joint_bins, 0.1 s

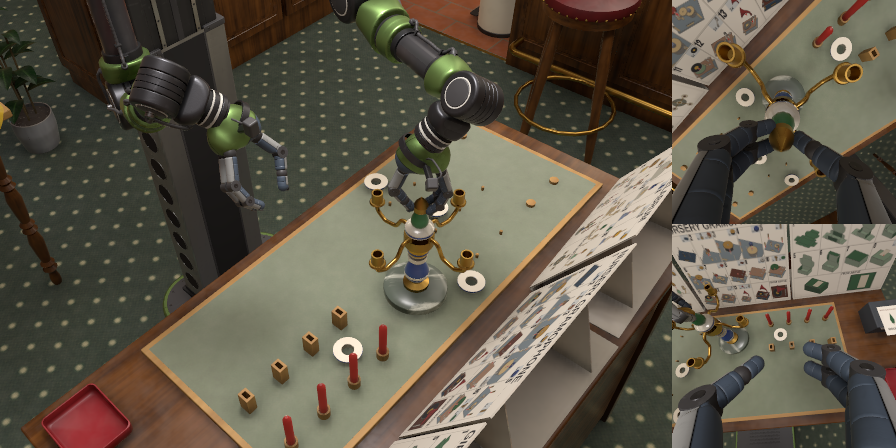R joints 18 1 130 50 -104 84, 522 -249 358, 57 0 -82, 0 -100 -1, 42, tips 0 -30 145, 12 29 147, -12 29 147. L joints -17 51 40 37 -108 69, 662 -25 258, 0 0 -100, -71 -71 0, 16, tips 0 16 144, 12 -17 146, -12 -16 146. Torso joints 838. Base. Camera 1182 -725 1112, -50 48 -72, 72 70 -4

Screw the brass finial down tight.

128 128 128 128 128 128 84 128 128 128 128 128 128 128 128 128 128 128 129 128 128 128 2 128 128 128 128 128 128 128 128 128 128 128 128 128
